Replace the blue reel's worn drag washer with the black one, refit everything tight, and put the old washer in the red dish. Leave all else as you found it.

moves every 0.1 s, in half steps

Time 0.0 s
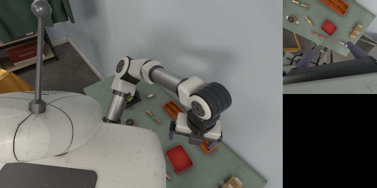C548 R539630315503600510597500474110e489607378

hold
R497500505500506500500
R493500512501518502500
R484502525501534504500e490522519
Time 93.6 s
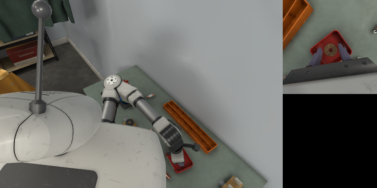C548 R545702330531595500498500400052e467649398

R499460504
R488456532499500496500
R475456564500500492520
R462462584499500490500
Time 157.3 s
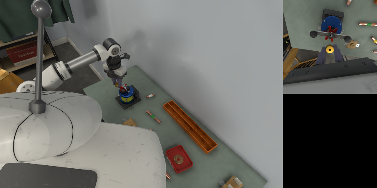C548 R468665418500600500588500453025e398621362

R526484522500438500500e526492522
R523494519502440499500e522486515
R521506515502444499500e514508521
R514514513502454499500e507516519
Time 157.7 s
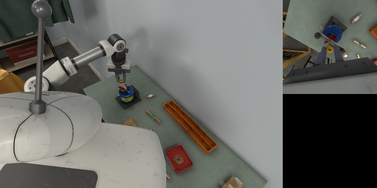C548 R474664422500600500600500495025e403621367

R508518508500466500500
R503516503500482500500
R502512499
hold
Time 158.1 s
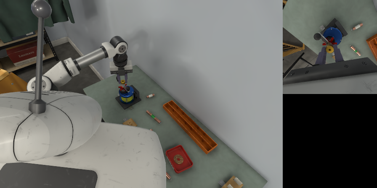C548 R475667423500600500599500511025e403622369

R500502500500500500500
hold
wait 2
R498500499
R498504499
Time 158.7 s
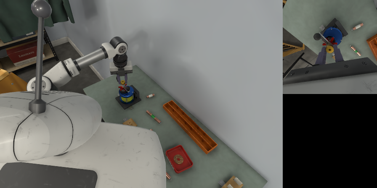C548 R474667423500600500599500511025e403622368

R498514499
R500522500
R500516500
hold
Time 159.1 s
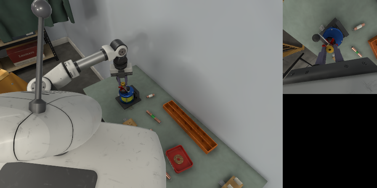C548 R474671423500600500599500511024e402624369

hold
R500500500500542500500
R500500500500586500500
R500500500498606501500
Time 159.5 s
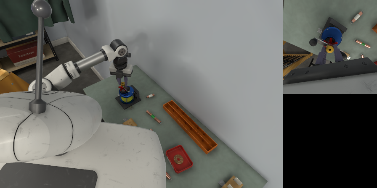C548 R475671423500600500596500471024e402627370

R500500500498606501500
R498500501500606500500
R498500501500606500500e499508502
R498500501500606500500
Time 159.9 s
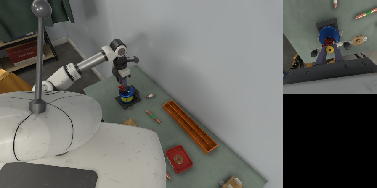C548 R475671423501600500547500412024e402632372

R498500501501606502500e501506502
R498500501501606502500e501492498
R498500501501606502500
R498500501501606502500e501490498
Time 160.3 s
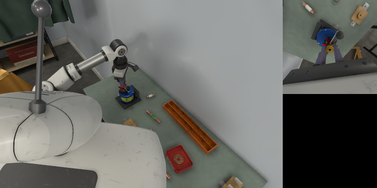C548 R475671423500600500471500404024e402633372

R498500501500606500500e501494498
R498500501500606500500e502500501
R498500501501608502500e502496499
R498500501501608502500
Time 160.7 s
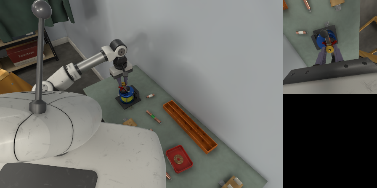C548 R475671423501600500412501453024e402632372

R499500502501606502500e502498501
R499500502499606502500e502492499
R499500502501606502500
R499500502501606502500
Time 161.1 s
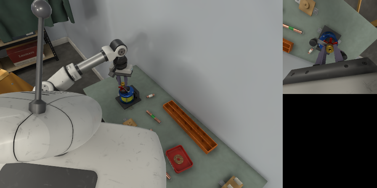C548 R474671423500600499404500529024e402633373

R499500502501598502500e502496499
R499500502501562502500e500478492
R499500502501524502500
hold
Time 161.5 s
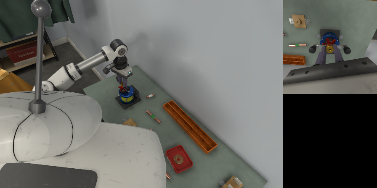C548 R474671423500600499422501563024e402632372

hold
R500500500500500500500
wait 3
R500500500500500500511
hold
hold
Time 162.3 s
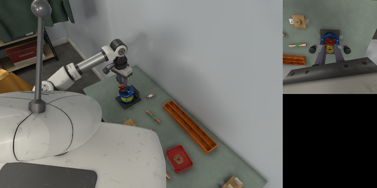C548 R474671423500600499422501563034e402632372

hold
R500500500500496500500
R500500500502462499500
R500500500502418499500
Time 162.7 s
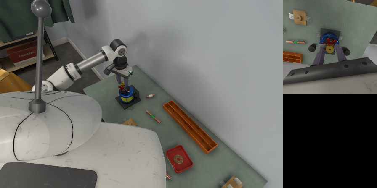C548 R474671423500600500412500547035e402632372

R500500500500394500500
R500500500500390500500
R500500500500388500500
R500500500500388500500e502480491
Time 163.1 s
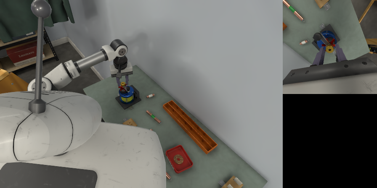C548 R474671423500600499405500468035e402625369

R500500500502388499500e500488494
R500500500502388499500e499494496
R500500500499388498500e499498498
R500500500499390498500e500502500
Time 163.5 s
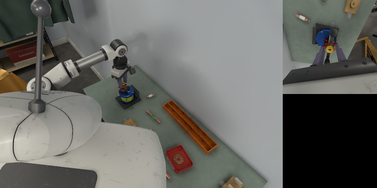C548 R474671423500600500460500409035e402623368

R500500500500390500500e498504501
R500498500502388499500e501502502
R500500500502388499500e498502501
R500500500500388500500e500500500
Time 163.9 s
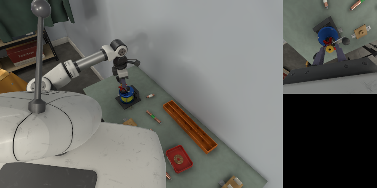C548 R474671423500600500539500408035e402623368

R500500500499388498500e501504502
R500500500502388499500
R500500500502388499500e500500500
R500498500500388500500e501502502
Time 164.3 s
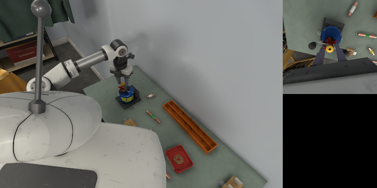C548 R475670423500600501594500467035e402623368

R500500500499388498500e499510504
R500500500500390500500
R500500500500390500500e500498500
R500500500502388499500e500498500
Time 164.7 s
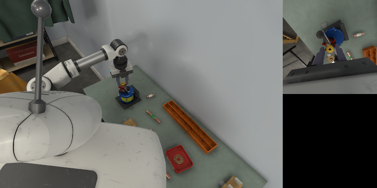C548 R474670423500600500589500546035e403623368

R500500500502388499500e499508502
R500500500500388500500e500500500
R500500500499388498500e501506504
R500500500500390500465e500500500
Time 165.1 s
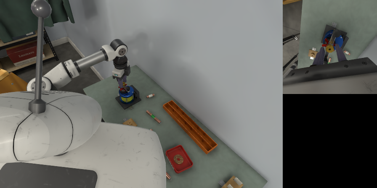C548 R474671423500600500527500596035e402623369

R500500500500420500500
R500500500500456500500
R500500500500482500500
hold
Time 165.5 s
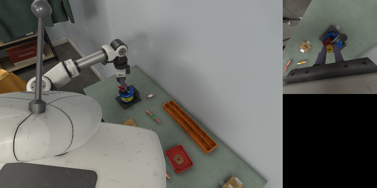C548 R474671423500600500496500600024e403622368

hold
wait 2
R500500500500546500500
R500500500500592500500
R500500500500612500500
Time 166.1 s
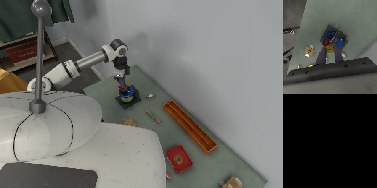C548 R474671423500600500529500596024e402625369

R500500500500612500500e496542517
R500500500500612500500
R500500500500614500500e498518507
R499500498500614500500e501502502
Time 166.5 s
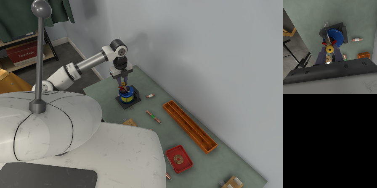C548 R474671423500600500590500543024e402631372

R499500498501612502500
R499500498499612502500e500500500
R499500498498614501500
R499500498499614502500e502496499
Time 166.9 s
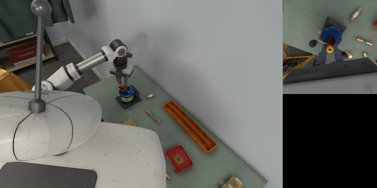C548 R475671423501600501593500462024e401633372

R499500498499614502500e501492498
R499500498499612502500e500498500
R499500498499612502500e499494498
R499500498500614500500
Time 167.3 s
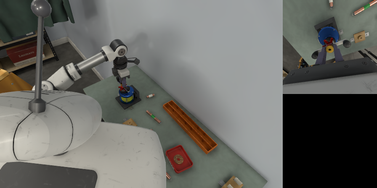C548 R475671423500600500535500406024e402632372

R499500498500614500500e501494498
R500500500501612502500
R498500501501612502500e501504502
R498500501499614502500e502494499
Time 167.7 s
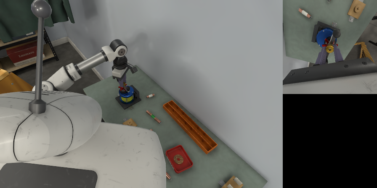C548 R475671423501600500454500411024e402633372

R500500500499614502500
R500500500501614502500e499496498
R500500500498612501500e499496498
R500500500498612501500e499496498
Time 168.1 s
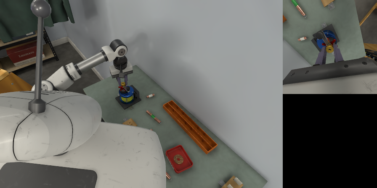C548 R475671423500600500403500474024e402632372

R500500500501614502500e500500500
R500500500501614502500
R500500500501606502500
R500500500501566502500
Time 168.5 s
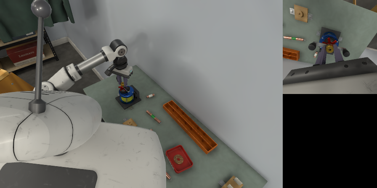C548 R474671423500600500415500553024e402635373

R500500500501524502500
hold
hold
R500500500500500500511
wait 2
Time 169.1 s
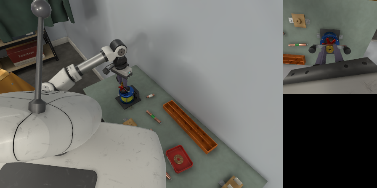C548 R474671423500600500421500562024e402636374

hold
hold
hold
R500500500500492500500
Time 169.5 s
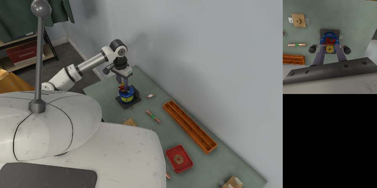C548 R475671423500600500421500561035e402636374

R500500500500454500500
R500500500500414500500e501466487
R500498500500394500500
R500498500500390500500
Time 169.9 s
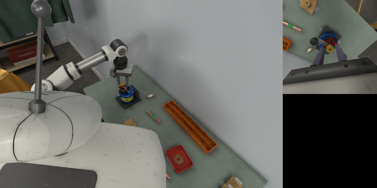C548 R475671423500600500400500504035e402630371

R498500501500388500500
R500500500499388498500
R500500500501388498500
R500500500502388499500e500488494
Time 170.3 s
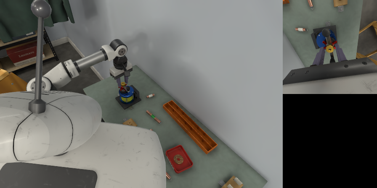C548 R474671423500600500430500429035e402623368

R500500500500388500500e500500500
R500500500499388498500e499508502
R500500500500388500500e500500500
R500500500500390500500e499504502
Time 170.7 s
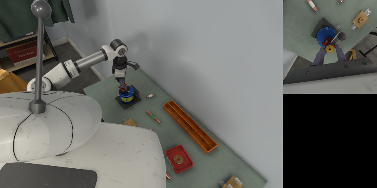C548 R474671423500600500504500400035e402623368

R500500500502390499500
R500502500502388499500e498502499
R499500498500388500500e500500500
R500500500499388498500e499508502
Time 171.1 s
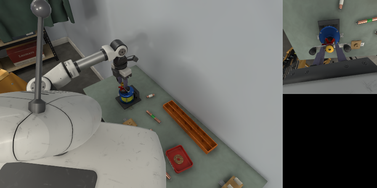C548 R474671423500600500576500435035e402623368

R500500500500388500500e499498498
R500500500502388499500e499506502
R500500500502388499500e500498500
R500500500500388500500e500500500
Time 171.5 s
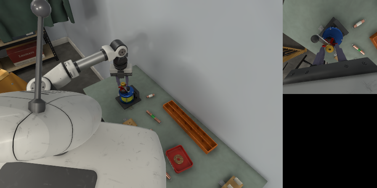C548 R474671423500600500599500512035e402623368

R500500500500388500500e502496499
R500500500500390500500e500502500
R500500500500390500500e500500500
R500500500502388499500e498504501
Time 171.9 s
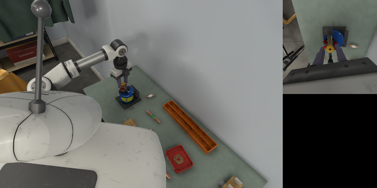C548 R474671423500600500559500581035e403623369

R500500500502388499500e498502501
R500500500499394498465
R500500500499426498500
R500500500500462500500
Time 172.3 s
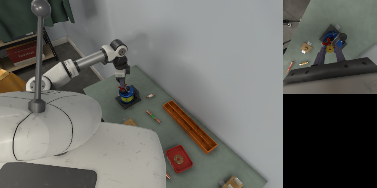C548 R474671423500600500499500600026e403621368

R500500500500486500500
hold
hold
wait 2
R500500500500546500500
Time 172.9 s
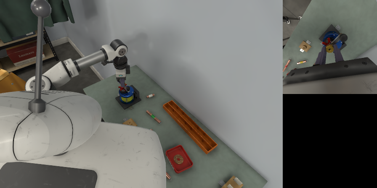C548 R474671423500600500496500600025e403620367

R500500500501592502500
R500500500501612502500e494542518
R500500500498612501500
R500500500498612501500
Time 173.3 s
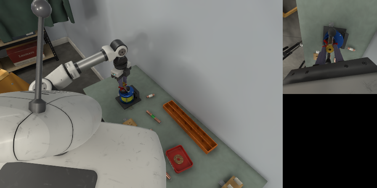C548 R474671423500600500564500577025e402628371

R500500500500614500500
R500500500501614502500e499512504
R500500500501612502500e501504502
R500500500499612502500e501492498
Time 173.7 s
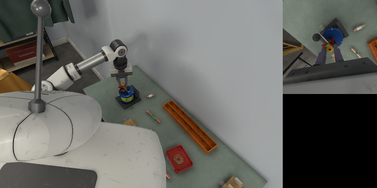C548 R475671423500600501600500504025e401632372

R500500500499614502500e502494499
R500500500501614502500
R500500500501614502500e500500500
R500500500501612502500
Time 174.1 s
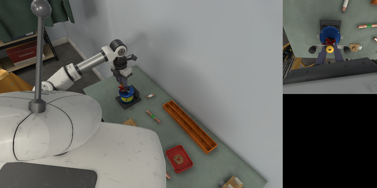C548 R475671423501600500570500428025e402632372

R500500500501612502500e501492498
R498500501501614502500e501492498
R498500501501614502500e500498500
R498500501501614502500e502496499
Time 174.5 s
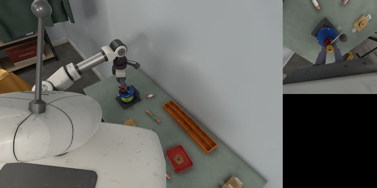C548 R475671423501600500494500400025e402632372

R500500500501612502500
R500500500501612502500e500500500
R500500500500614500500e500498500
R498500501500614500500e500500500
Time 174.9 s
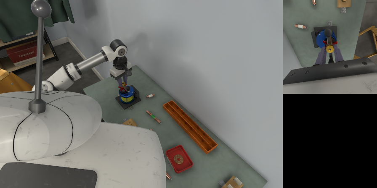C548 R475671423501600500422500437025e402632372

R498500501501612502500e501492498
R498500501501612502500
R500500500501614502500e502494499
R500500500499614502500e502494499
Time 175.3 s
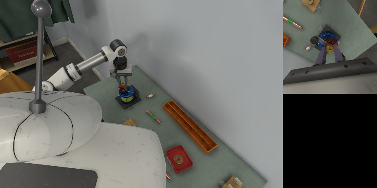C548 R475671423501600500401501515025e401632372

R500500500499606502500
R498500501501566502500
R498500501501524502500
R500500500501504502500
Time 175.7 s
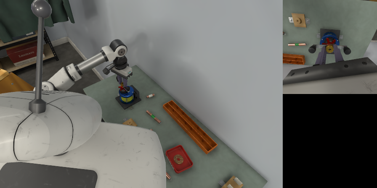C548 R474671423500600499421501561025e402634373

hold
R500500500501500502510
hold
hold
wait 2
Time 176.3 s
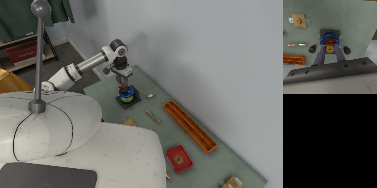C548 R474671423500600499421500561035e402634373

hold
R500500500500492500500
R500500500500454500500
R500500500502414499500
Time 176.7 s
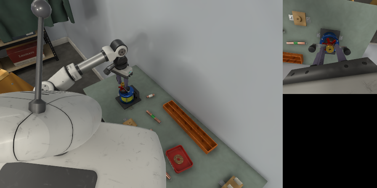C548 R474671423500600499413500550035e402633373

R500500500502394499500
R500500500499388498500
R500500500499388498500e504460483
R500500500500388500500
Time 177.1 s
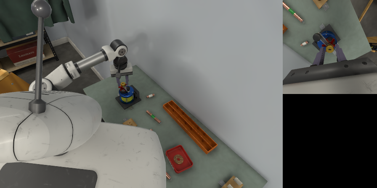C548 R474671423500600500404500472035e402626370

R500498500500388500500e500486494
R500500500502388499500
R500500500502390499500e496506501
R500500500500390500500
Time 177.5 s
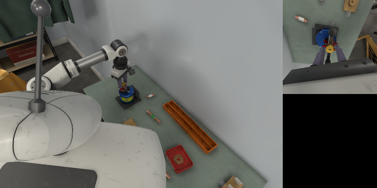C548 R474671423500600500455500411035e403623368

R500500500499388498500e497510503
R500500500502388499500e498502499
R500500500502388499500e498502499
R500500500500388500500e499498498
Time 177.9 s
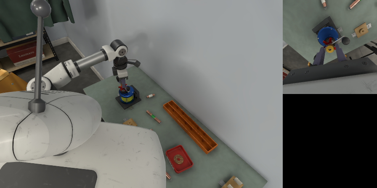C548 R474671423500600500535500406035e402623368

R500500500499388498500e498504501
R500500500502388499500e500502500
R500500500502388499500e498504501
R500500500500388500500e500500500
